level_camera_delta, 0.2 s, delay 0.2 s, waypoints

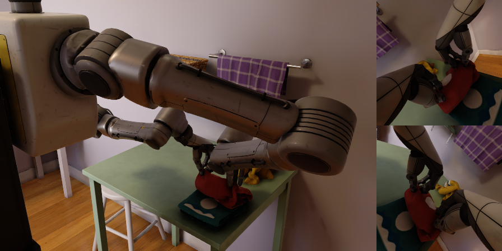R 139 539 877, 0 100 0, 25 0 97, 1, tips 18 48 134, 26 65 135, 7 66 135, -11 60 132. L 51 538 950, 0 100 1, -90 0 -43, 3, tips 18 -49 134, 26 -68 135, 6 -67 136, -11 -61 131. Base. Camera 662, 0 36 93, 100 0 0

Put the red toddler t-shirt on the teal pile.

R487516490501500500499t503527486i497484494m499492497r500500500 L488517490500500500497t503472485i497515495m500511496r500500500 B500500500
